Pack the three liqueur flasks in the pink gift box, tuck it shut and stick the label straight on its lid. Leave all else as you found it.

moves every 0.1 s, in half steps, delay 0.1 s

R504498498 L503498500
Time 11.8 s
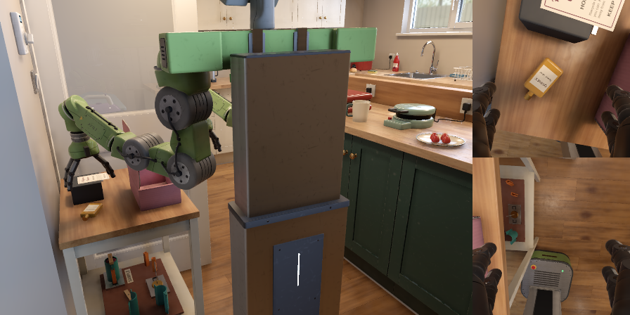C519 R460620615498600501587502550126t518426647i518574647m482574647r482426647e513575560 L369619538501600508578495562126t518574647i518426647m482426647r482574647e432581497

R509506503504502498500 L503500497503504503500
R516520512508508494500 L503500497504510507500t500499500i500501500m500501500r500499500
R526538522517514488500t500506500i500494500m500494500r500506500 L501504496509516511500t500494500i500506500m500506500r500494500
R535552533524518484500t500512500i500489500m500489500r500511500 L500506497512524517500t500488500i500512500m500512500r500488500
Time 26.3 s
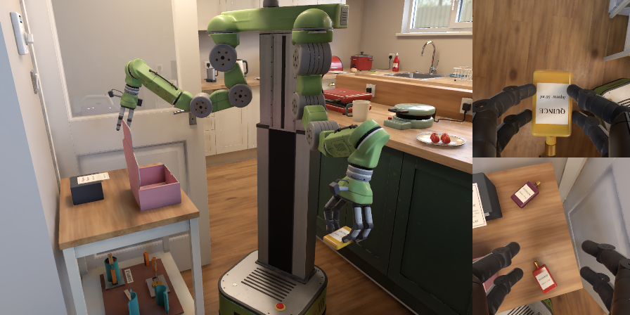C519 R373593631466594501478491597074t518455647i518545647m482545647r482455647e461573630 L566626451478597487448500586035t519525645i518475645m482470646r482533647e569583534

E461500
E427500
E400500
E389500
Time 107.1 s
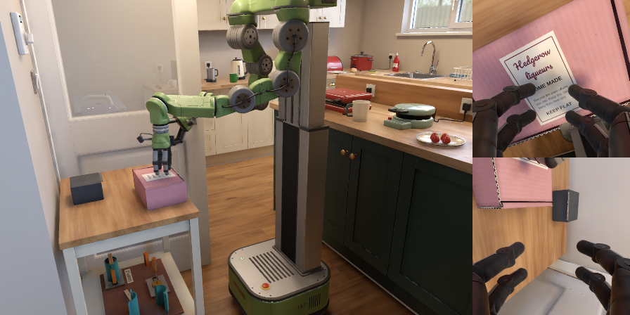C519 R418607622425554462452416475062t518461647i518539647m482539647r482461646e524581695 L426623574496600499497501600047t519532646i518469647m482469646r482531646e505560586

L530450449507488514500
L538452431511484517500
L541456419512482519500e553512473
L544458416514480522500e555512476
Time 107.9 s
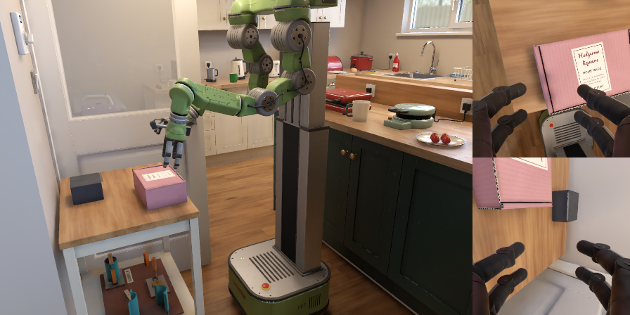C519 R418606622425554462452416475062t518461647i518539647m482539647r482461646e524581695 L439606547470595509477484596060t519538646i518462646m482462646r482538646e524562578

L505496495e503500497
L502500500500500500500
hold
hold
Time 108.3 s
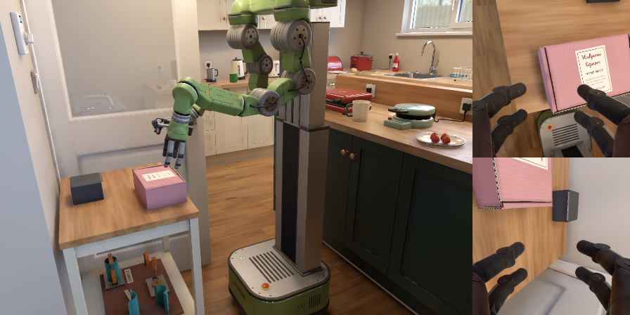C519 R418606622425554462452416475062t518461647i518539647m482539647r482461646e524581695 L440605546469595509476483596060t519538646i518462646m482462646r482538646e524562578

hold
hold
hold
hold
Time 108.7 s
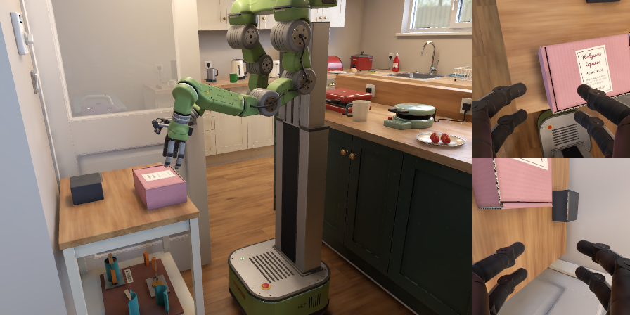C519 R418606622425554462452416475062t518461647i518539647m482539647r482461646e524581695 L440605546469595509476483596060t519538646i518462646m482462646r482538646e524562578

hold
hold
hold
hold
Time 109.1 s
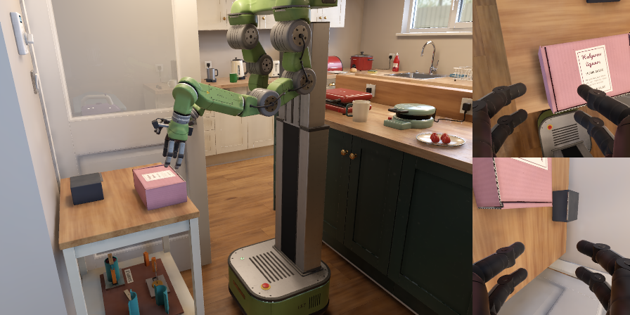C519 R418606622425554462452416475062t518461647i518539647m482539647r482461646e524581695 L440605546469595509476483596060t519538646i518462646m482462646r482538646e524562578

done
